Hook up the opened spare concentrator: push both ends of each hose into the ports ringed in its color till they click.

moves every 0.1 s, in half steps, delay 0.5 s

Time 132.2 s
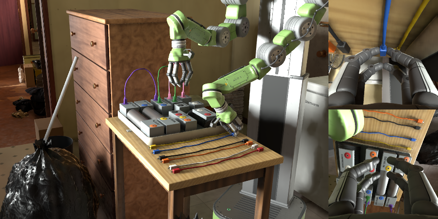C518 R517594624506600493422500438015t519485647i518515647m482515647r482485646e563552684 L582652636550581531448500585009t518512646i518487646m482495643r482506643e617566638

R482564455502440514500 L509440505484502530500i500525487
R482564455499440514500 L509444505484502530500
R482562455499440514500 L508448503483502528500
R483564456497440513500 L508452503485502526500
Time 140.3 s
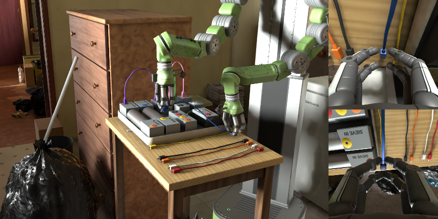C518 R501612605500600500535500406003t519491646i518510646m482505646r482494645e549558664 L581651635514599508456499590019t518517646i518482647m482484646r482516646e646575649

Lt500498500i500502500m500504500
Lt500501500i500500499m500505500r500495500
hold
Lt500495498i500506498m500504498r500495498
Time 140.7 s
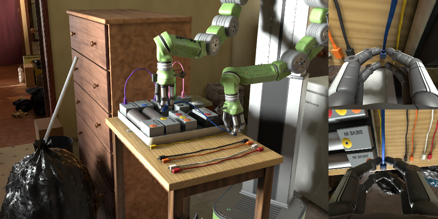C518 R501612605500600500535500406003t519491646i518510646m482505646r482494645e549558664 L581651635515599508456499590007t518512646i518488646m482488646r482511646e645575649

Lt500490496i500513495m500510494r500489494
Li500513495m500511494
L502496501499500502500t500491497i500513495r500489495
L502482501494500511500t500491496r500490495
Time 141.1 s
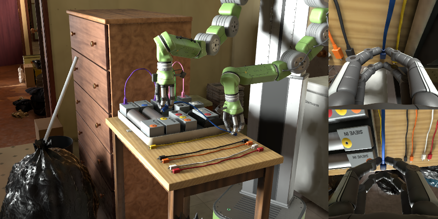C518 R501612605500600500535500406003t519491646i518510646m482505646r482494645e549558664 L581651635514599508456499590006t518511647i518489647m482493647r482507647e645575649

R504496501500502500500 L503462500489500524500
R507488501500510497500 L508434493484504536500m500511495r500489495
R513476500501522496500 L512410484481510541500t500490495i500514493m500512494r500488494e597508523
R518460499502538491500 L517396472483516538500t500488495i500517493m500515493r500486493e583506517
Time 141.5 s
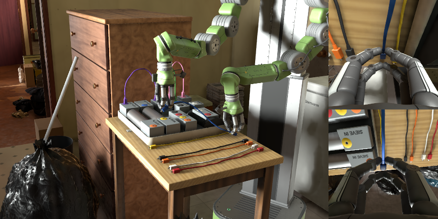C518 R501612605500600500535500406003t519491646i518510646m482505646r482494645e549558664 L581651635514599508456500590003t518509646i518491646m482494646r482505646e645575649

R524452496501552488500e495482493 L517396462489520530500t500486494i500519491m500517491r500483491e560496514
R527450495501558488500 L516402454491524524500t500485492i500522489m500519489r500481489
R528456497501558486500t500510496i500485493m500488494r500512494 L510410452493524522500t500483491i500524487m500522488r500478487
R531456499498558486500t500508497i500488495m500490496r500510496 L507412449494524521500t500482490i500526486m500523487r500477486
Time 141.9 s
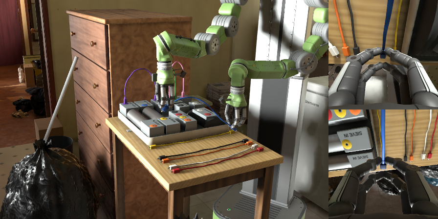C518 R501611604501600500530500405003t519491646i518510646m482505646r482494645e549557664 L581642633496600499458499591002t518509646i518491646m482494646r482505646e656575651

R534458502497560488500t500510496i500485493m500488494r500512494 L504414450494524521500
R542460502497560488500t500509496i500486494m500489495r500511495 L501420450494524521500
R544462502496558486500t500511495i500483492m500486493r500514493 L497424449497524520500
R546462500493558487500t500513494i500481491m500484492r500516492 L492430445498524519500
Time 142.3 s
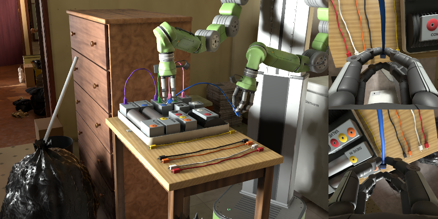C518 R506602604509600499495500400003t519491646i518510646m482505646r482494645e548554663 L583621625475596493472499596002t518509646i518491646m482494645r482505645e670575655

R548464500491558488500t500514493i500478489m500481490r500519490 L488432444500522520500
R551464500490558490500t500516492i500476488m500479488r500521489 L482438445500522520500
R556464501492558491500t500517491i500474486m500477487r500523487 L478440444501524518500
R561462500491558493500 L475444445501524518500
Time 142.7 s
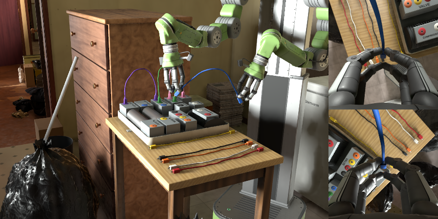C518 R513593603516598492455500411003t519491646i518510646m482505646r482494645e551549666 L583604615459591496489500599001t518508646i518491646m482494645r482505645e671573656

R565462498489558491500m500477486 L473446443501522518500e454486439
R569460496488558493500 L468450444502522517500e455484431
R569460496488556496500 L465456444503522515500
R558464497490546497500e541512529 L467464454503518512500
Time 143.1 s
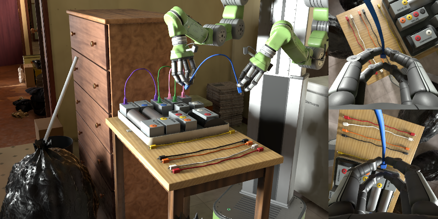C518 R523586603517596478423499437002t519492646i518510646m482505646r482495645e557549673 L580591604447585503506500600001t518508646i518491646m482494645r482505645e665571651

R544474499492534497500e526512518 L476476469503512510500
R526486500497518498500t500515493i500477489m500481490r500519490e512508507 L487486484501506506500
R510494500498506499500t500509496i500485493m500488494r500512494
R500498503t500507497i500487495m500491496r500509496
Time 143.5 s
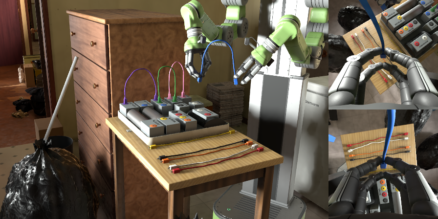C518 R536578602509593465404499473002t519492646i518510646m482505645r482495645e567551682 L573580592438577514522500597001t518508646i518491646m482494645r482505645e655567639

hold
hold
Rm500490495
hold
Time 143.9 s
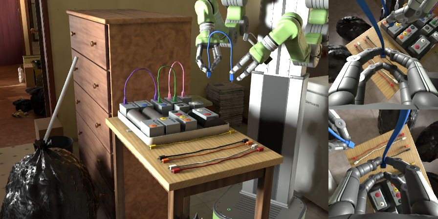C518 R544574601502591460400500494002t519492646i518510646m482505645r482495645e574552687 L569575586435573521530500595001t518508646i518491646m482494645r482505645e649564629

R500500503
hold
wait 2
B500500498
B501500490
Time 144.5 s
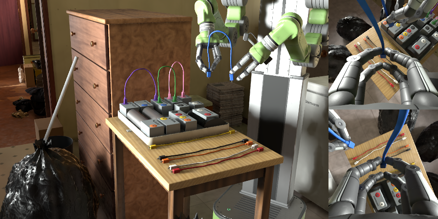C518 R544574601503591460400500494003t519491646i518510647m482506646r482494645e574553687 L569576586435573521530500595001t518508646i518491646m482494645r482505645e650564629

B501499479
B502499467
B502498457
B503498447
B504497439
B504497431
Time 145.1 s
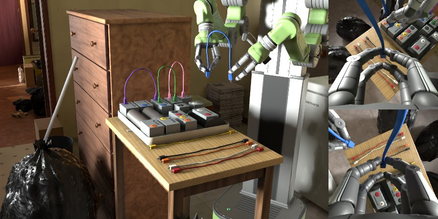C518 R542574603502591459400500496003t519491646i518510647m482506646r482494645e574553687 L567575587435573522532500595001t518508646i518491646m482494645r482505645e649564629

B504497425
B504497420
B505497417
B505496416
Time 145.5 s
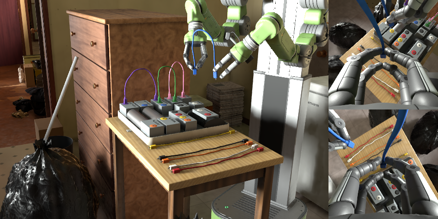C518 R529574615497591460400500508003t519491646i518510647m482506646r482494645e572553695 L552576597439573530544500590001t518508646i518491646m482494645r482505645e640564628

B505496416
B505496417
B504497421
B504497425
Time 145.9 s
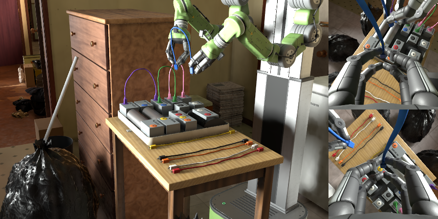C518 R512574640488591461405500530003t519491646i518510647m482506646r482494645e571553708 L530576617447573542562500579001t518508646i518491646m482494645r482505645e623564628

B504497432
B504498439
B503498448
B502498457
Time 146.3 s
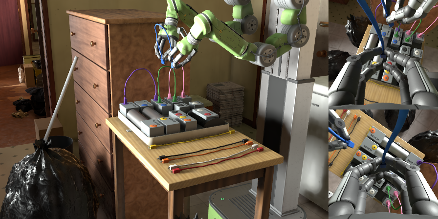C518 R499574671479591465414500552003t519491646i518510647m482506646r482494645e572553723 L511576645458573554579500562001t518508646i518491646m482494645r482505645e604564633

B501499469
B501500480
B501500491
hold
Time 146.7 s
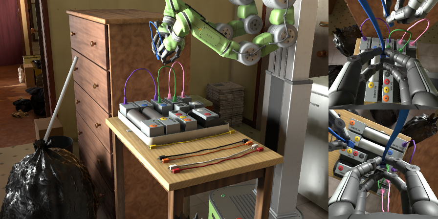C518 R495574697473591469426500567003t519491646i518510647m482506646r482494645e577553735 L501576669469573560589500546001t518508646i518491646m482494645r482505645e590564641

hold
hold
hold
hold
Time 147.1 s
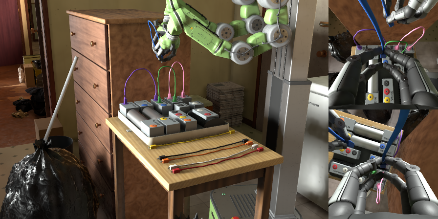C518 R494574709471591472431500573003t519491646i518510647m482506646r482494645e580553740 L499576680474574563592500538001t518508646i518491646m482494645r482505645e584564645

R515510484495510506500 L494508498502504501500
R526522464489520514500 L484520495502510501500
R535532449484532523500t500509496i500486494m500488495r500511495 L469532494503514502500
R537536443482540529500t500508496i500487494m500490495r500510495 L457538499506516502500
R536542444482546532500t500509496i500486494m500488495r500511495 L447546506506516502500
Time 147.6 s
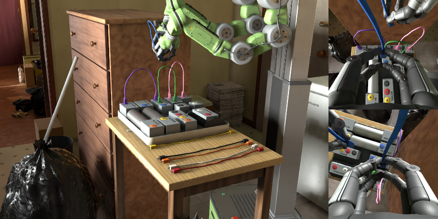C518 R494574709471591472431500573003t519491646i518510647m482506646r482494645e580553740 L499576680474573563592500538001t518508646i518491646m482494645r482505645e584564645

R528548451484548530500 L439556513506516502500
R521568460488548529500 L437574519506514502500
R515590468492544527500t500511495i500483492m500486493r500514493 L438592520508514503500
R507610478497534520500t500513494i500481491m500483491r500516492 L452602516505514504500
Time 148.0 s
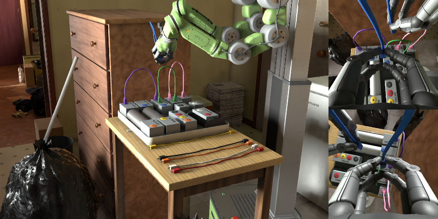C518 R498578703459586471441500581003t519491646i518510647m482506646r482494645e589559741 L495579679478572565595500533001t518508646i518491646m482494645r482505645e580564644

R504614485499522512500t500515493i500478489m500481489r500519490 L468602508505514504500
R504600495499512504500t500516492i500476487m500479488r500521488 L485584503503510502500
R504574498499506502500t500518491i500474486m500477487r500523487 L496560502500506503500
R504538501 L502530501
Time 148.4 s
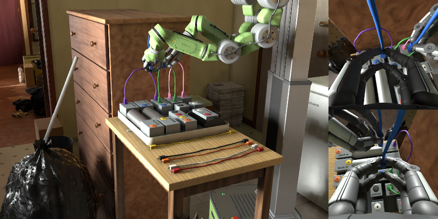C518 R503588693434573480472500596003t519491646i518510647m482505646r482494645e604569746 L483591682485569571598499521001t518508646i518491646m482494645r482505645e568563643

Rt500512494i500481491m500484492r500516492 L504510501
Rt500508497i500487495m500490496r500510496
hold
Rm500490495
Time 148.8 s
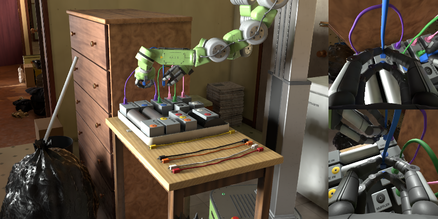C518 R503610689425566492489500599002t519492646i518510647m482505646r482494645e607575748 L476611684492565575599499511001t518508646i518491646m482494645r482505645e557561643

Ri500486494m500489495
R500498500
R500498500
hold
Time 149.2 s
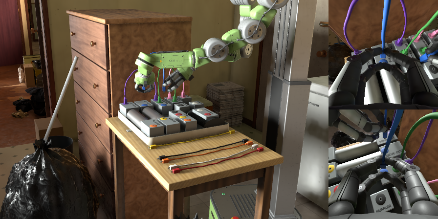C518 R504615689425565492490500600002t519492646i518510647m482505646r482494645e607576748 L476615684492566575599500510001t518508646i518491646m482494645r482505645e557561643

hold
R500520500502500497500 L504520501497502500500
R500540500505500494500 L503540502494502501500
R500552500506500492500 L503552502493500502500
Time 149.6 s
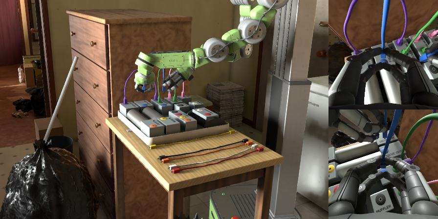C518 R504615689425565492490500600003t519491647i518510647m482505646r482494646e607576748 L476615684492566575599500510001t518508646i518491646m482494645r482505645e557561643

R500552500506500492500 L503550502493500502500
R500542500505500494500 L506542502493500502500
R502528501 L504526501494500501500
R504518501501500498500 L503518500
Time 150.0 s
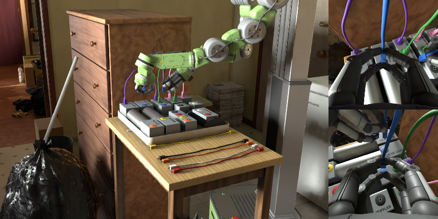C518 R503618689426567493490499600003t519491647i518510647m482505646r482494646e606576747 L476618684493567574600500509001t518508646i518491646m482494645r482505645e556561643

R503514500 L503514500
R501510498 L503510500
R502510501500500497500 L503510500497500500500
R504506501501500488500 L502504501489500501500
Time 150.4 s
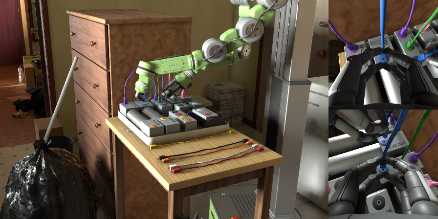C518 R503627689429570496490496599003t519491647i518510647m482505646r482494646e604577745 L476627684492570571600502509001t518508646i518491646m482494645r482505645e555562644

R506500502502502478500 L502498501478500498500
R507500501501502473500t500510495i500485493m500488494r500512494 L504496501474498497500
R506500502502500471500t499512495i500482492m500485493r500515493 L503498500471498498500
R504500501502500471500t499514493i500480490m500483491r500517491 L503500500471500498500
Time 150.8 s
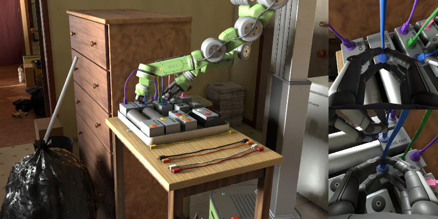C518 R503630689429571496490496599003t519491647i518510647m482505646r482494646e603577744 L476631684493570571600501509001t518508646i518491646m482494645r482505645e554561644

R502506501504502472500t499515493i500477489m500480490r500519490 L503504500472500496500
R502516501502502481500t500517491i500475487m500478487r500522488 L504514498481500498500
R505528504t500518491i500473486m500476486r500524487 L505528497
R508536503 L508536496
